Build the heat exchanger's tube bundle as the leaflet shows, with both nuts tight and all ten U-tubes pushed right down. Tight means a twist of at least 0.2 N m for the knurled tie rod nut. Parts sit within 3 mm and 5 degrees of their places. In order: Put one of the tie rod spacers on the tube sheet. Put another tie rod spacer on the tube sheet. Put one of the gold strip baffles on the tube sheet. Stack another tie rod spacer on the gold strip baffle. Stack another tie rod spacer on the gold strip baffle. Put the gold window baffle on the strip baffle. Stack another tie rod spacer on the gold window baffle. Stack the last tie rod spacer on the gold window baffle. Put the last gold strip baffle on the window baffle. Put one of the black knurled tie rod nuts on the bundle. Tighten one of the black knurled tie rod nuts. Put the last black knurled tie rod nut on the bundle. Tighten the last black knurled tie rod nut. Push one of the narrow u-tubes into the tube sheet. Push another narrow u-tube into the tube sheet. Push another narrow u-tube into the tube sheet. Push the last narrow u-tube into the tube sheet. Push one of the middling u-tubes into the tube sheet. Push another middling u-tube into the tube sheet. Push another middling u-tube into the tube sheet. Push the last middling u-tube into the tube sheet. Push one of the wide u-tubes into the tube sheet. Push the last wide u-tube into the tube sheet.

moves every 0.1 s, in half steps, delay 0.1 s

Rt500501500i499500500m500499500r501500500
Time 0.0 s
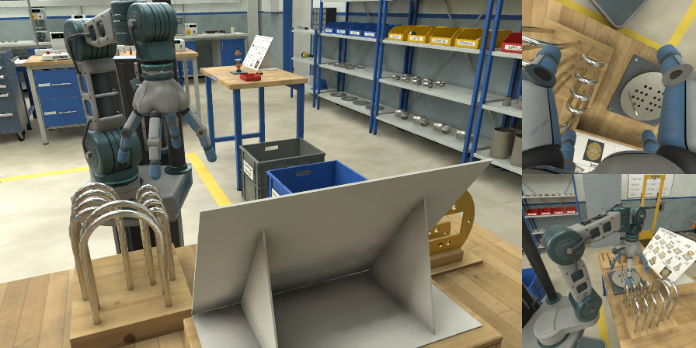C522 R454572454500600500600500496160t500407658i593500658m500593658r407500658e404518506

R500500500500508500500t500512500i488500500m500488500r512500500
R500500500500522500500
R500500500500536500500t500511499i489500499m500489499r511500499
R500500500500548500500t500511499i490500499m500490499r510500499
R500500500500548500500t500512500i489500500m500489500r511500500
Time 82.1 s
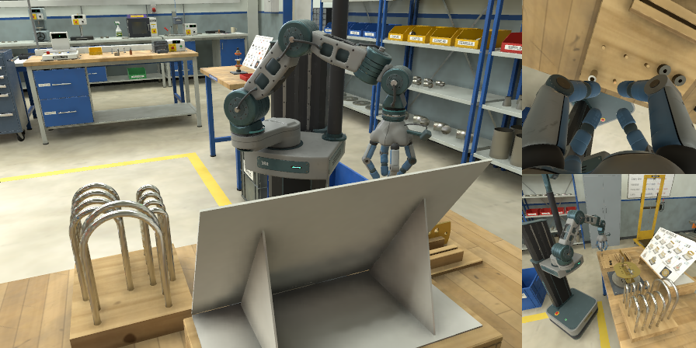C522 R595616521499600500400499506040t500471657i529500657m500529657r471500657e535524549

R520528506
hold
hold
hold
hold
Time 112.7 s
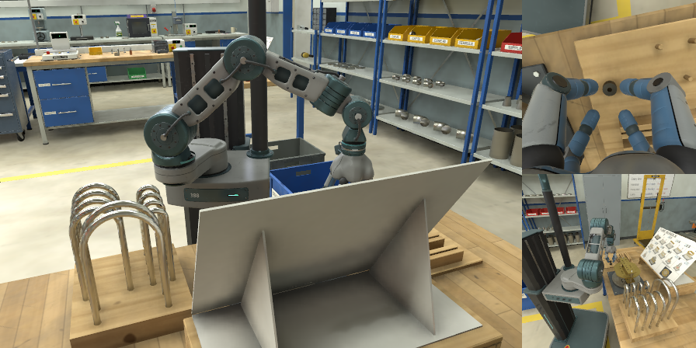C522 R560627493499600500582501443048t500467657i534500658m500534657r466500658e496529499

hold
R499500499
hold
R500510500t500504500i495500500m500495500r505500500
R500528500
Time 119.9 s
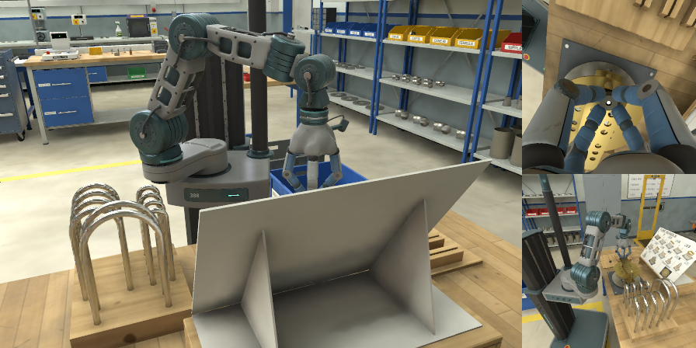C522 R531598463500600499478499403020t500480656i519500657m500519656r480500657e468516494

R499500501501622499500
R499500501501622499500
R499500501500622500500
R499500501500620500500
R499500501500612500500e501510501
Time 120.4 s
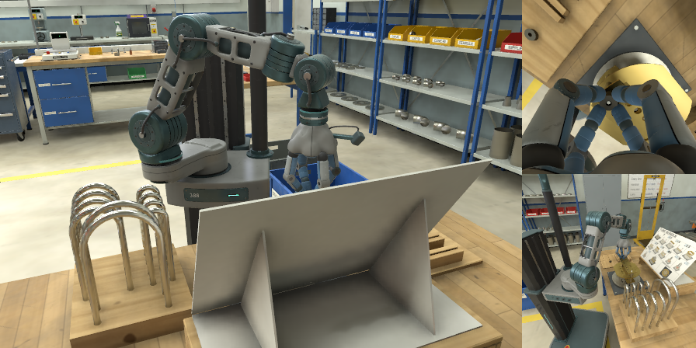C522 R531598463500600500401500488020t500480656i519500657m500519656r480500657e468516494

R499500501500572500500
R499500501500528500500
hold
hold
R500498500t500508497i485499493m500487494r514499494
R500498500500490500500t500503499i495500498m500495498r505500498
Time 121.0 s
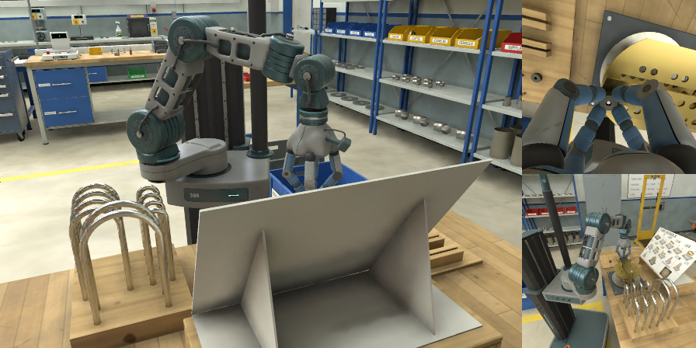C522 R531598463500600500402500521020t500480656i519500657m500519656r480500657e467517494

R500498500500450500500t500499500i501500500m500501500r499500500
R499498501500406500500t500497500i503500500m500503500r497500500
R500500500500384500500i503500500m500503500r497500500
R500500500500378500500t500498500
R500500500500378500500
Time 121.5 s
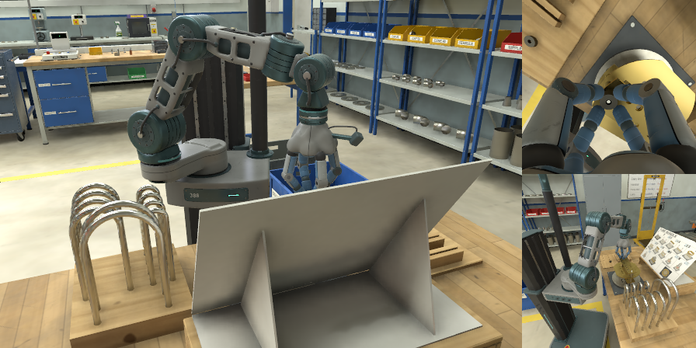C522 R531598463500600500411500454026t500477657i523500657m500522657r477500657e468516494

R500500500500378500500i502500500m500502500r499500500
R500500500500380500500t500499500i502500500m500502500r498500500
R500500500500380500500i502500500m500502500
R500500500500380500500t500499500e499504501
R500500500500378500500i501500500
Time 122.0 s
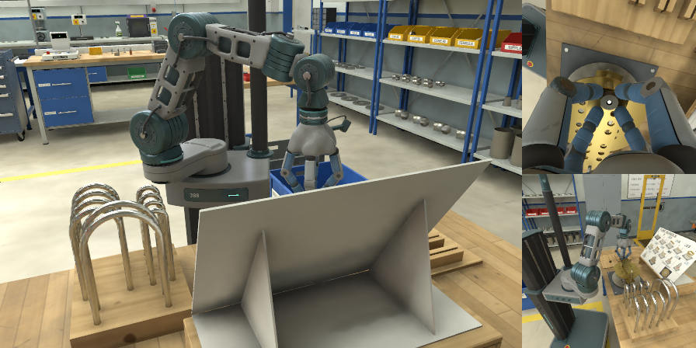C522 R531598463500600500502500400030t500475657i525500657m500525657r475500657e467516494

R500500500500378500500t500499500m500501500
R500498500500380500500
R500500500500380500500
R500500500500378500500
R500500500499378501500
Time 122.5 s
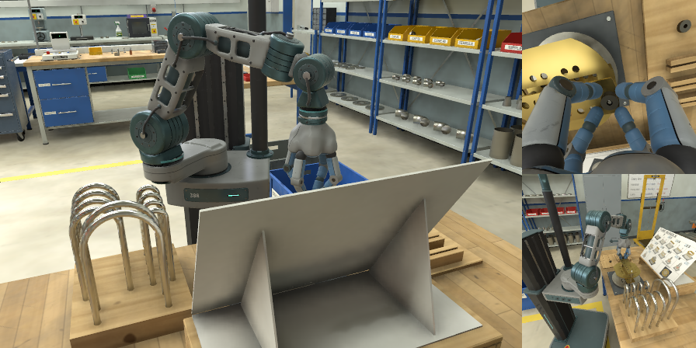C522 R531598463500600500586500448032t500474657i526500657m500526657r475500657e467515494

R500500500499380501500
R500500500500380500500
R500500500500380500500e503508500
R500500500500378500500
R499500501500378500500
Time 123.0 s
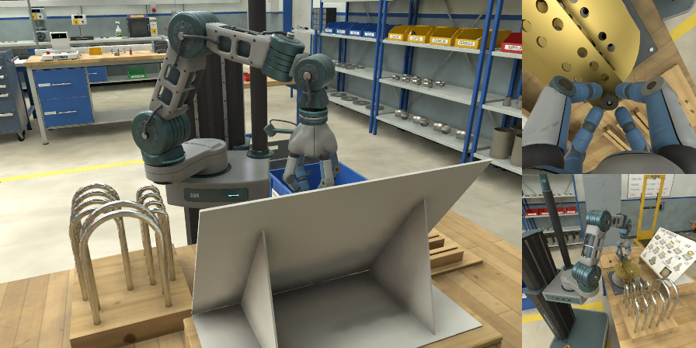C522 R531598463500600500578500563032t500474657i526500657m500526657r475500657e468516494

R500500500500380500500
R501500501500380500500
R501498501499378499500
R500500500499378499500
R499500499500380500500
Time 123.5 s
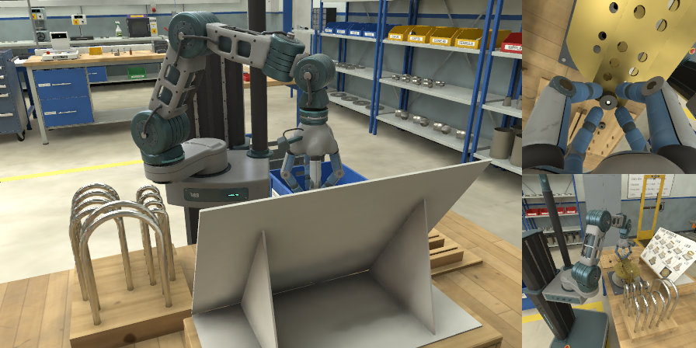C522 R531598463500600500477500597032t500474657i526500657m500526657r475500657e468515494

R500500500500388500500
R500500500500428500500
hold
hold
hold
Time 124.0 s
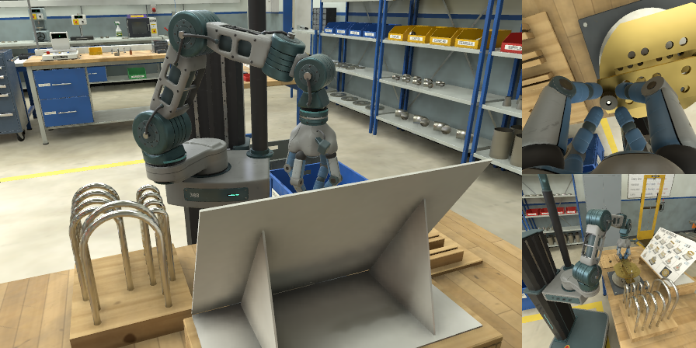C522 R531598463500600500423500563032t500474657i526500657m500526657r475500657e468514493

Rt500504500i495500500m500496500r504500500
R500498500
Rt500504500i495500500r504500500
Rt500504500i495500500m500496500r505500500
Rt500502500i495500500r505500500
Rt500499500i500500499m500496500r500500499
Rt500504498i492500496m500494497r507500496
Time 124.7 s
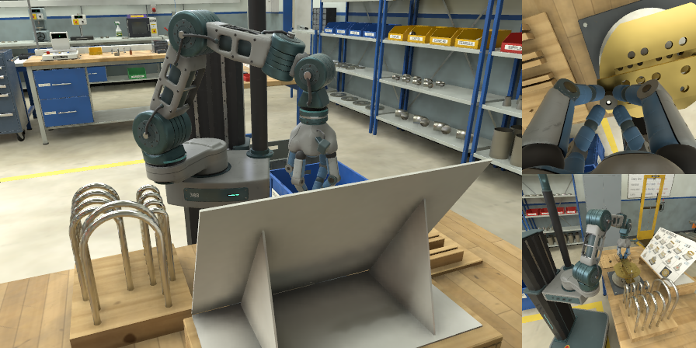C522 R531598463500600500423500564024t500478658i521500658m500521658r478500658e468514493

Rt500510495i485500492m500488493r515500492
Rt500514493i479500489m500482490r521500489
Rt500512494r520500490
hold
hold
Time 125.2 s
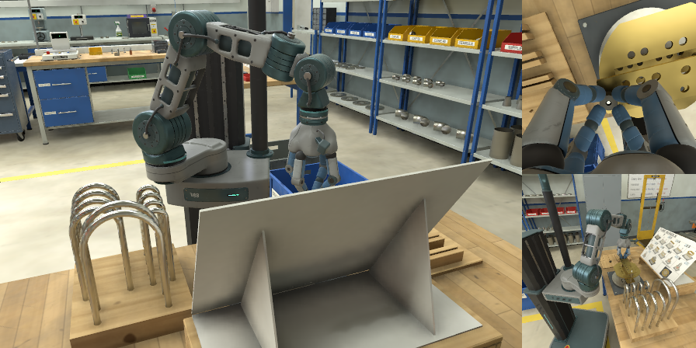C522 R531598463500600500423500564020t500480656i519500657m500519656r480500657e468514493

R500500500500526500500
R500500500500572500500e499506501
R500500500500608500500
R500500500500620500500
R500500500499622501500
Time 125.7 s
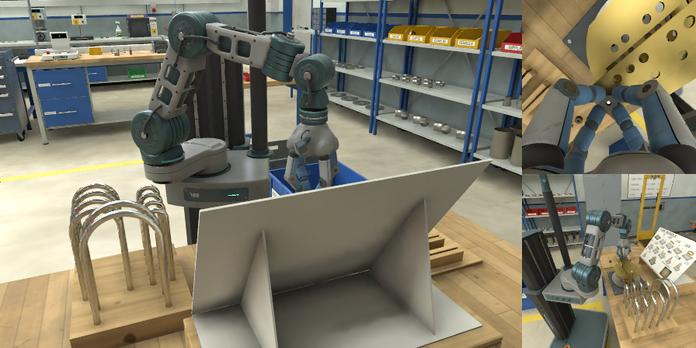C522 R531598463500600500480500598020t500480656i519500657m500519656r480500657e468515493

R500500500499622501500
R500500500500622500500
R500500500500620500500e499508501
R500500500500620500500
R500500500500622500500
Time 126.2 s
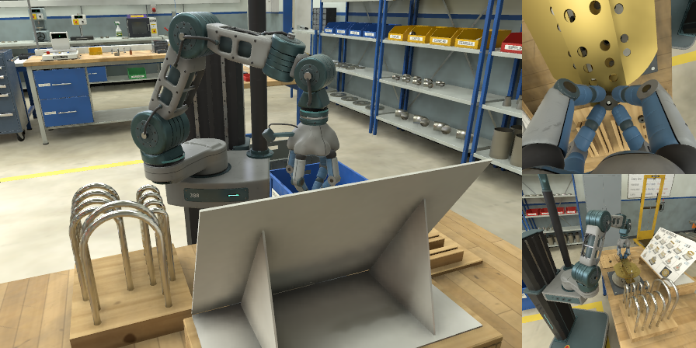C522 R531598463500600500579500561020t500480656i519500657m500519656r480500657e468516494

R499500499500622500500
R499500499500622500500
R499500499500622500500
R499500499500620500500
R499500499500620500500
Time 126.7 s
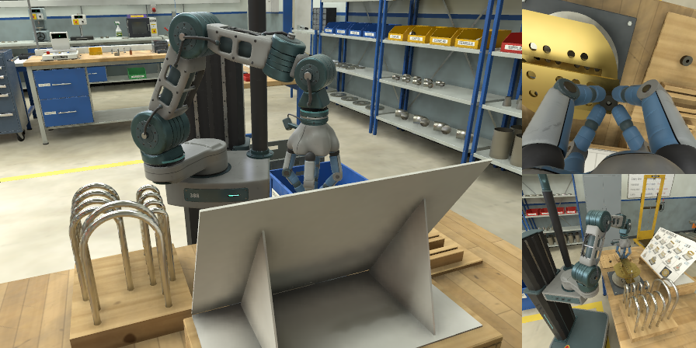C522 R531598463500600500590500456020t500480656i519500657m500519656r480500657e468515494

R499500499500622500500e499508501
R499500499500622500500
R497500500500622500500
R499500501500622500500
R499500501500622500500
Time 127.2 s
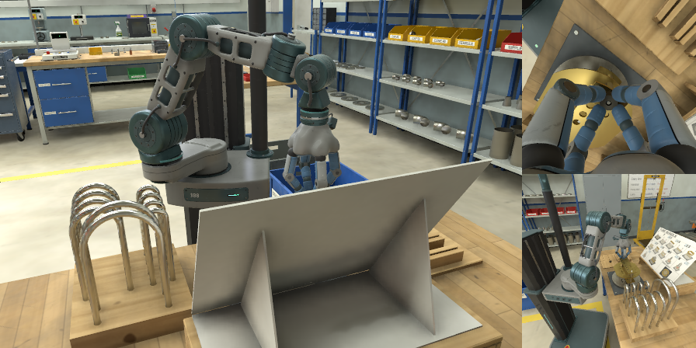C522 R531598463499600500499500400020t500480656i519500657m500519656r480500657e468516494

R499500501499620499500
R499500501500620500500
R499500501500620500500e499506501
R500500500500622500500
R499500501500622500500
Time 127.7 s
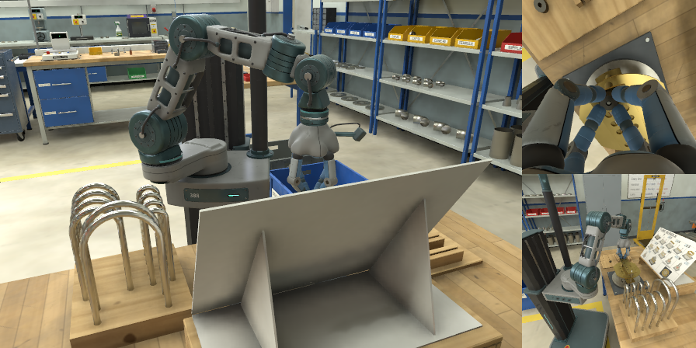C522 R531598463500600500410500457020t500480656i519500657m500519656r480500657e468517494

R500500500500622500500
R500500500500594500500
R500500500500546500500
R500500500500512500500
hold
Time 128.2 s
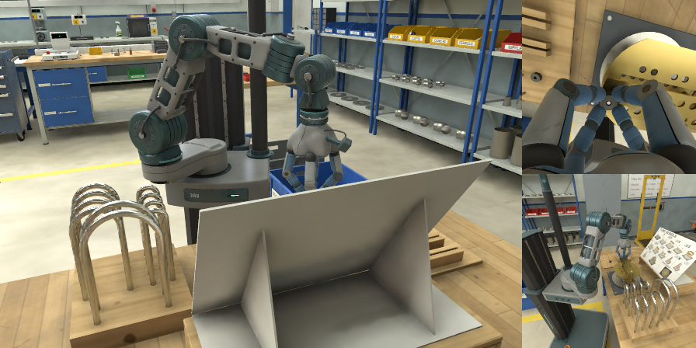C522 R531598463500600500402500521020t500480656i519500657m500519656r480500657e468517494

hold
R500498500t500505498i490499496m500491496r510499496
R500498500500492500500t500501500i499500500m500499500r499500500
R500498500500450500500t500498500i502500500m500502500r498500500
R500500500500406500500t500497500i503500500m500503500r497500500
R500500500500384500500i502500499e496502504
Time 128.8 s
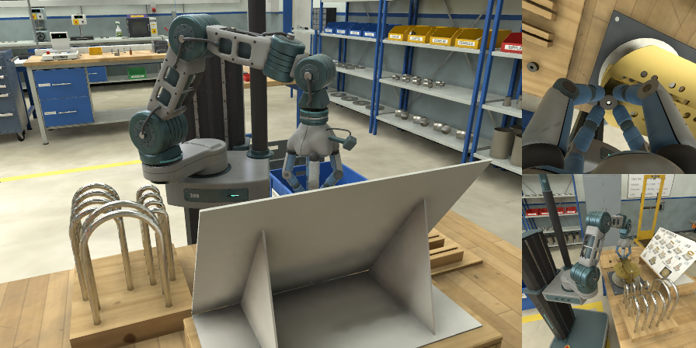C522 R531598463499600500401500486025t500478657i522500658m500522657r477500657e468516494

R500498500500380500500
R499498501500378500500t500499500i503500500m500502500r498500500
R500502500501378499500t500498500i503500500m500502500
R500502500500378500500
R500498500500380500500t500499501m500502501r499500500
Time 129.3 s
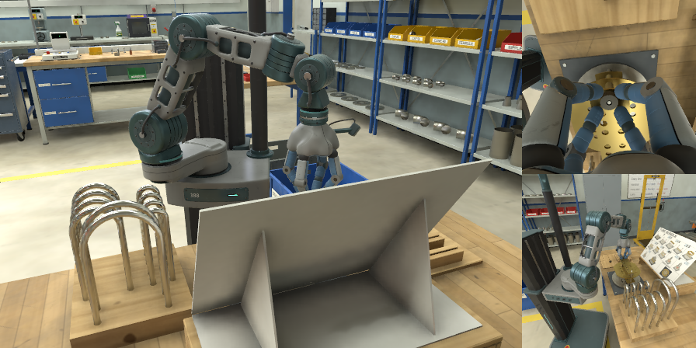C522 R531598463500600500469500405030t500475657i525500657m500524657r475500657e468516494

R500498500500380500500t500499501i501500500
R500500500500378500500r499500500e499504501
R500500500500378500500
R500500500500380500500
R501500499500380500500
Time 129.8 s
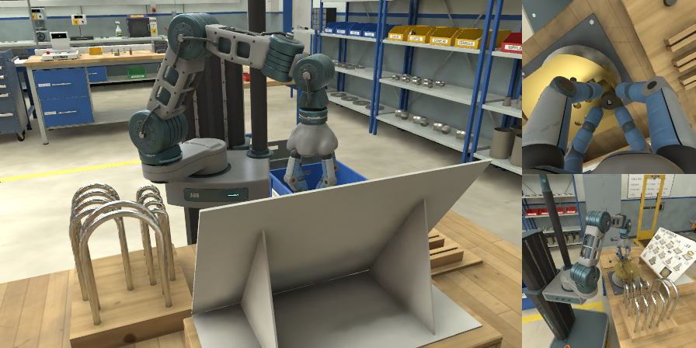C522 R531598463500600500564500423033t500474658i526500657m500526658r474500657e468516494

R500500500500380500500
R499500501499378501500
R500500500499378501500
R500500500500380500500
R500500500500380500500e499504501
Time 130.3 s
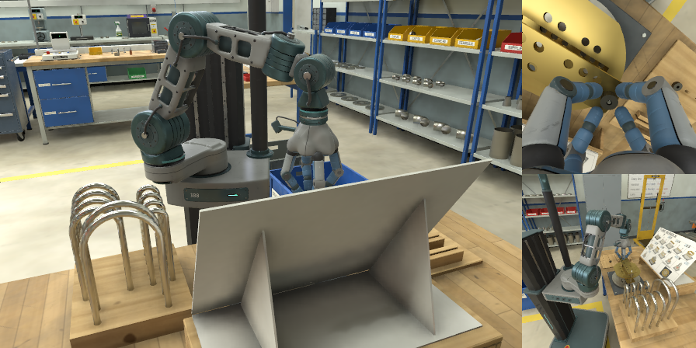C522 R531598463500600500597500524033t500474658i526500657m500526658r474500657e468515494

R500500500500378500500
R499500501499378501500
R500500500500380500500
R500500500500380500500
R500500500500378500500
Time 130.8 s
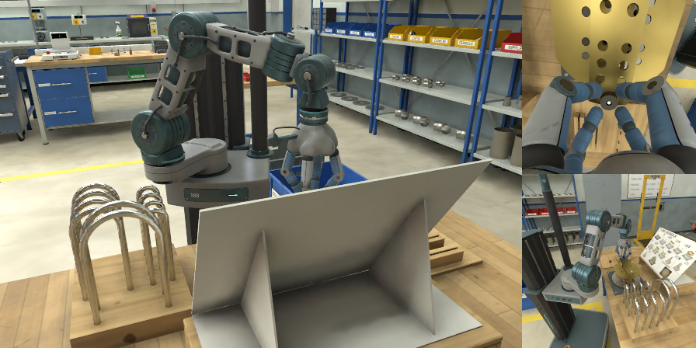C522 R531598463500600500511500599033t500474658i526500657m500526658r474500657e468515493

R501500501500378500500
R500500500500380500500
R500500500499388499500e496504504
R500500500499428499500
R499498501500472500500
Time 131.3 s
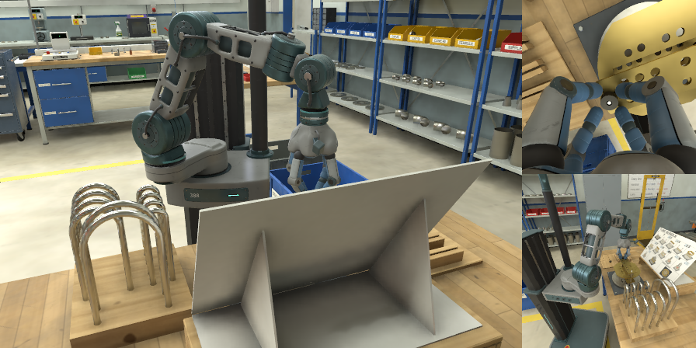C522 R531598463500600500424500565033t500474658i526500657m500526658r474500657e468515494

hold
hold
hold
Rt500505500i495500500m500494500r505500500
R500502497
Rt500506500m500494500r505500500
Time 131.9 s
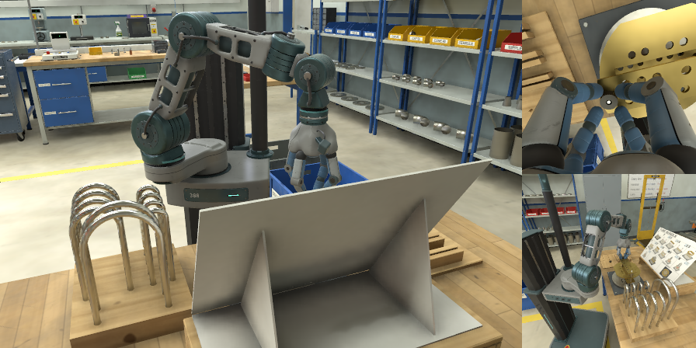C522 R531598463500600500423500563025t500478658i523500657m500522658r477500657e468515494

Rt500506500i495500500m500494500r505500500
Rt500501500i495500500m500499499r500500499
Rt500502499i499500500m500497499r501500499
Rt500507496i493500496m500489495r509500496
Rt500511495i488500493m500483492r516500493
Rt500511495i487500493m500483492
hold
R500500500500528500500
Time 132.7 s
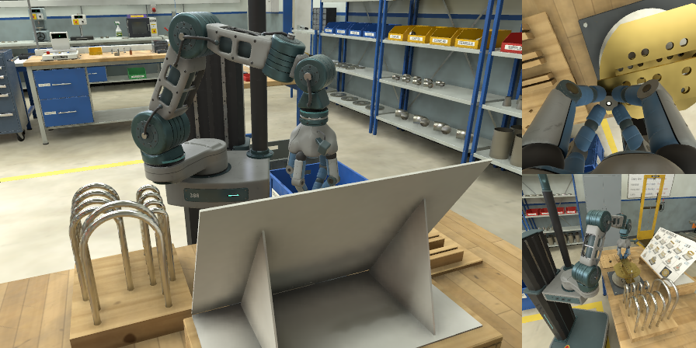C522 R531598463500600500423500563020t500481657i519500657m500520658r480500657e468515493

R500500500500574500500
R500500500500608500500t500511495i486500493m500482491r515500493
R500500500500620500500t500512494i484500492m500480490r517500492
R500500500500622500500t500514494i482500491m500478489r519500491
R500500500500622500500t500514493m500478488r519500490
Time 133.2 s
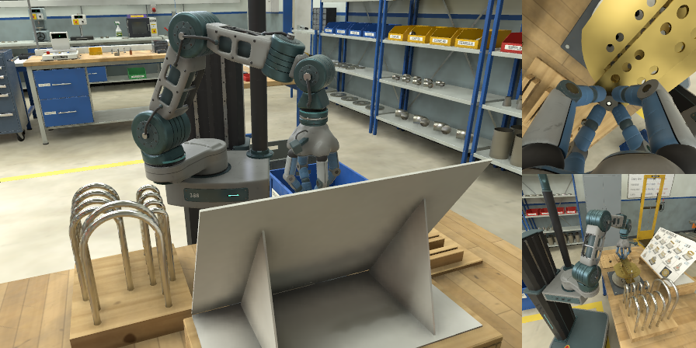C522 R531598463500600500480500598020t500481657i519500657m500520658r480500657e468515493

R500500500500620500500e501510501
R501500499500620500500
R501500499500622500500
R501500499501622501500
R501500499500622500500
